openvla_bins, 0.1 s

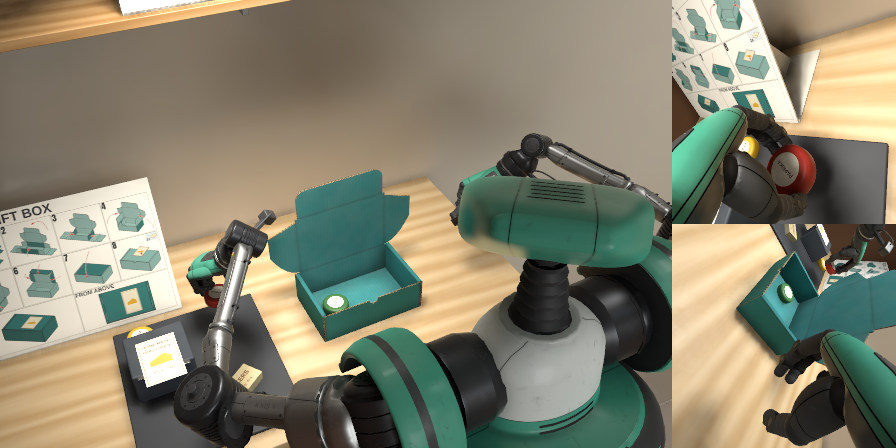R 302 -8 1474, -11 56 82, -90 29 -32, 36, tips 15 21 125, 23 72 125, 6 73 125, -10 40 66, -22 39 60. L -246 143 1380, 2 78 62, 89 27 -37, 49, tips 15 -15 124, 24 -78 126, 6 -78 125, -10 -42 57, -22 -41 51. Base. Camera 1912, -4 -79 -61

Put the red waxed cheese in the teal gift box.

128 128 128 128 128 128 97 128 128 128 128 128 128 128 128 128 128 128 128 128 128 128 136 127 127 129 140 138 91 128 128 128 128 128 128 128 128 128 128 128 128 128 128 128 128 128 128
